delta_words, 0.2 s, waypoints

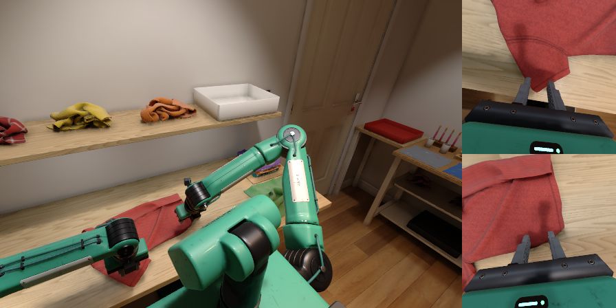R -134 703 672, -28 89 36, 80 1 60, 35. L -275 702 445, -14 97 19, 85 1 53, 32. Base. Camera 757, 3 51 86, 100 -7 0

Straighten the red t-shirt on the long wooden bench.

R right 1 down 2 near 3 tipaway 1 ccw 2 L right 1 down 3 near 2 tipaway 1 ccw 2 tipright 1 B500500500
